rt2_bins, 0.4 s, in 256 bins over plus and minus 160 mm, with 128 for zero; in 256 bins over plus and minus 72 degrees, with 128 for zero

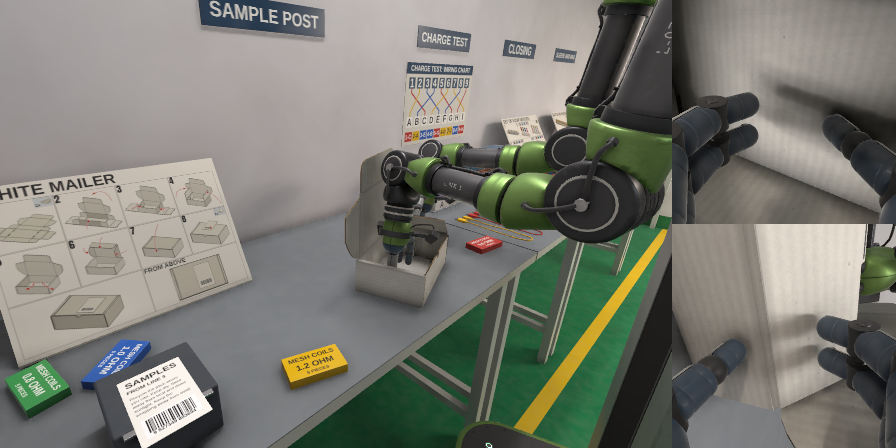R 434 -139 91, 0 94 -35, 1 35 94, 46, tips 0 -34 146, 12 29 147, -12 30 146. L 421 7 34, 1 -41 -91, 1 91 -41, 41, tips 0 34 146, 12 -24 146, -12 -24 146. Base. Camera 223 740 432, 41 -83 -37, -89 -45 0

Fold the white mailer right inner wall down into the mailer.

0 128 134 127 107 128 128 172 128 130 127 128 128 128 128 128 128 128 128 128 128 128 128 155 128 123 128 128 128 128 128 128 128 128 128 128
